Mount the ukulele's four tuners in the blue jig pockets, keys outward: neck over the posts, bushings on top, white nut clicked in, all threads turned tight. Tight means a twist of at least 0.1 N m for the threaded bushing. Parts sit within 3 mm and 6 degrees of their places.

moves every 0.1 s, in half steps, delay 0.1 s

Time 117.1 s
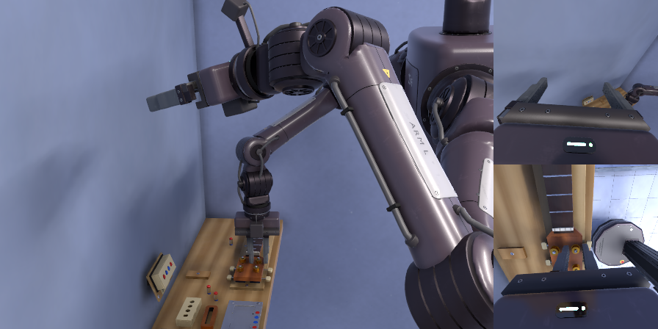C518 R501680583500600500599500515025e559572610 L475545458429529564565495576110e551575367

R503500500500382500500
R501498502500382500500e485482497
R503498500500382500500
R502498499500380500500
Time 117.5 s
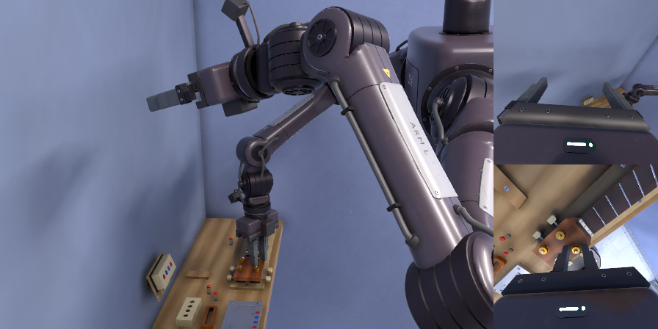C518 R501680584500600500550500586025e557569610 L475545458429529564565495576110e551575367

R502498499500380500500
R503498500501382502500
R503498500501382502500e483480495
R503500500500382500500
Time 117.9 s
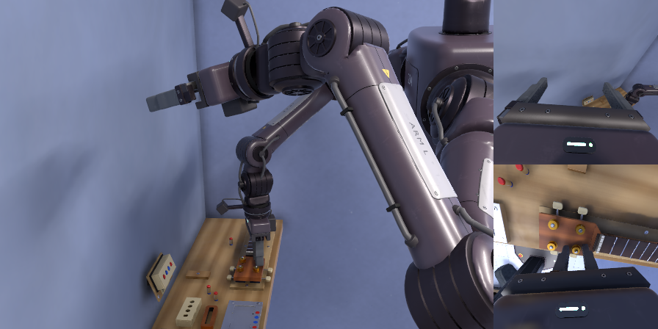C518 R501680584500600500463500593025e555565610 L475545458429529564565495576110e551575367

R500498500500382500500
R503498500500408500475
R502498499500456500500
hold
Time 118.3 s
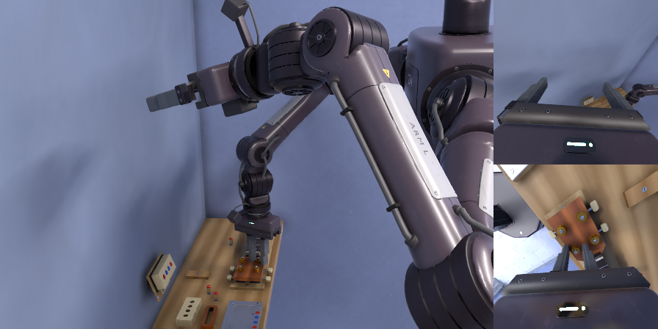C518 R501680583500600500415500553025e553563609 L475545458429529564565495576110e551575367

hold
hold
hold
R503500500500526500500
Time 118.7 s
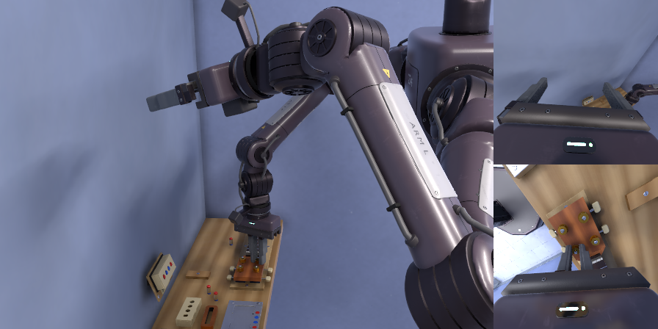C518 R501680583500600500415500553014e553563609 L475545458429529564565495576110e551575367

R503500500500574500500
R503500500500608500500
R503500500498618501500e506514501
R504500499498618501500
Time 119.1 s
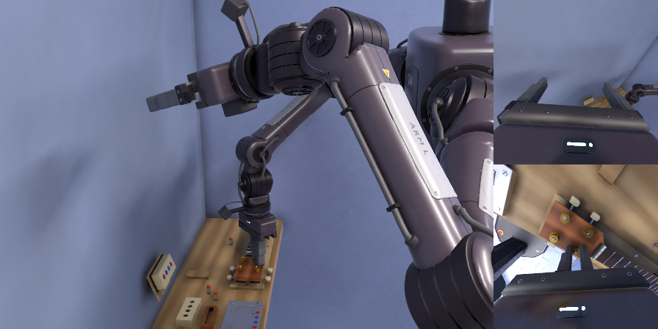C518 R501680584500600500469500595014e555566610 L475545458429529564565495576110e551575367

R504500499500618500500
R503500497499618498500
R503500497499618498500
R503500497500618500500
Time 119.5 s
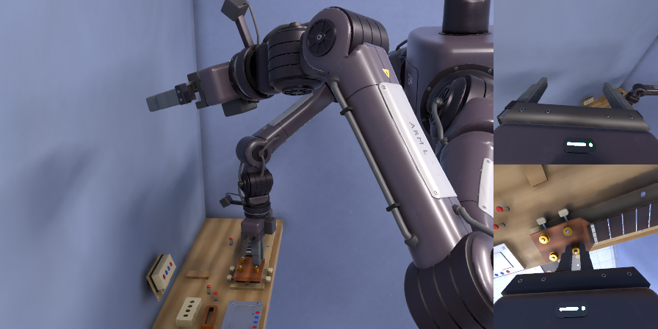C518 R501680584500600500555500584014e557569610 L475545458429529564565495576110e551575367

R503498497500618500500
R503498497498618501500e503512497
R502498496498618501500
R502498496499618498500
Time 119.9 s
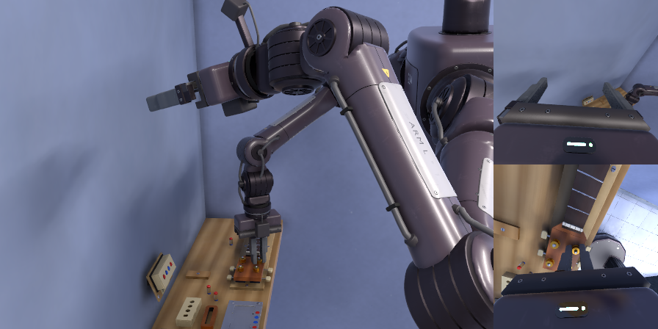C518 R501680584499600500600500510014e560572610 L475545458429529564565495576110e551575368

R502498496497618500500
R502498496498620501500
R500498497500620500500
R500498497500618500500e499512496
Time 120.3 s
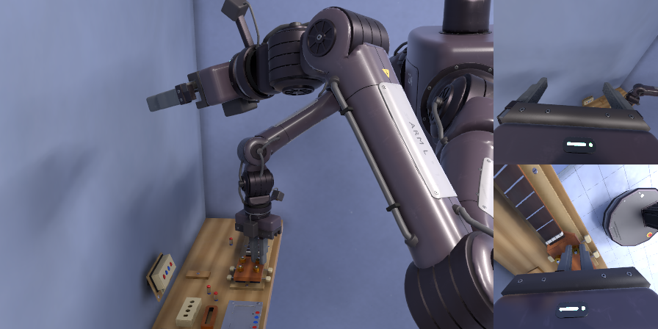C518 R501680584500600500569500428014e562576610 L475545458429529564565495576110e551575368

R500498497500618500500
R502498499500618500500
R502498499498618501500
R502498499498620501500
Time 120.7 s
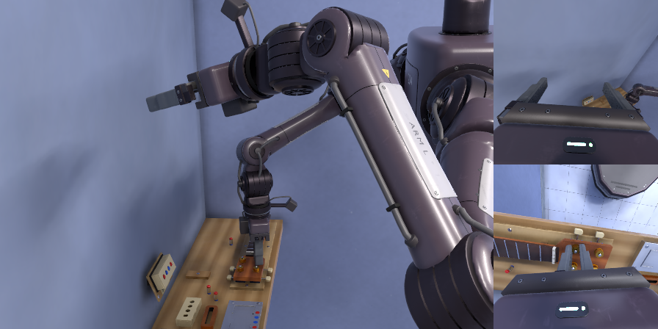C518 R501680584500600500488500401015e563579610 L475545458429529564565495576110e551575367

R503500497500620500500
R503500497500592500500e498510494
R502500499498546501500
hold
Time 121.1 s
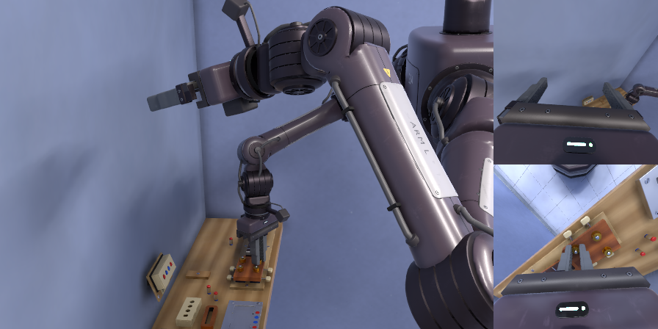C518 R501680584500600500431500428014e564581609 L475545458429529564565495576110e551575367

hold
hold
R502500499500500500512
hold
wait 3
